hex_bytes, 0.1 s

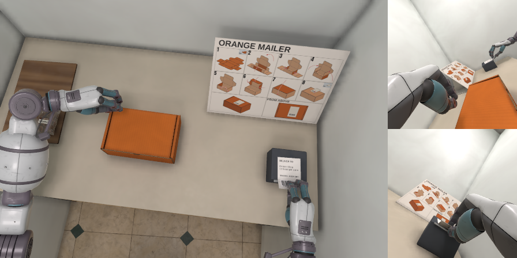R 317 923 98, 10 65 76, 8 -76 64, 0, tips 22 52 152, 30 67 154, 6 68 154. L -256 852 353, 54 83 14, -79 56 -25, 0, tips 21 -50 153, 30 -64 154, 6 -63 154. Base. Camera 1895, 0 95 31, 100 0 0

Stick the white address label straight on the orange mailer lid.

80481F7C2800800800FFF800800800800800800800800800800800800800800800FFF800800800800800800800800800800800800
